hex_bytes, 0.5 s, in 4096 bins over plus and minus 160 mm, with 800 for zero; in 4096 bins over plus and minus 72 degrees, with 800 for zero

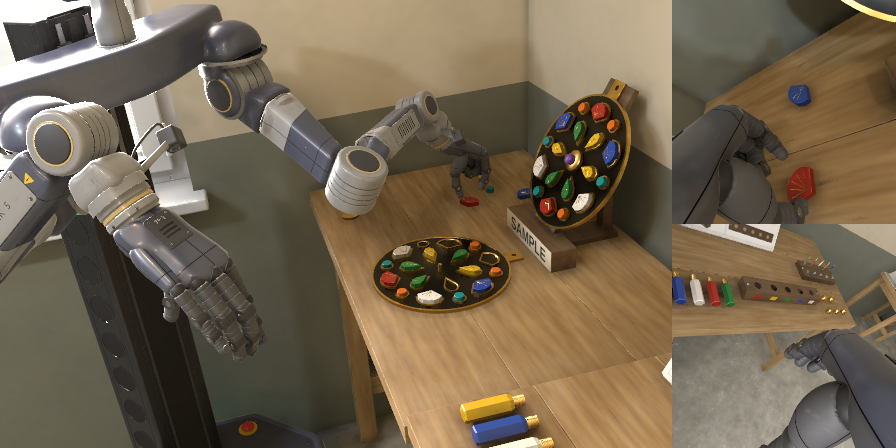R -186 439 633, 0 100 0, 85 0 -53, 96, tips 15 -12 123, 21 106 124, 4 106 125, -13 107 122, -28 104 102. L 213 712 1446, 0 100 0, -89 0 -46, 26, tips 15 -18 124, 15 -75 125, 6 -43 75, -10 -40 66, -21 -39 59. Base. Camera 752, -6 47 88, 99 12 0

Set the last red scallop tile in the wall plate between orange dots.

8008008008008008000008008008008008008008008008008008008008008008007F580694C7FE7FD816CFC8017C280080183C800800800800800800800800800800800800800
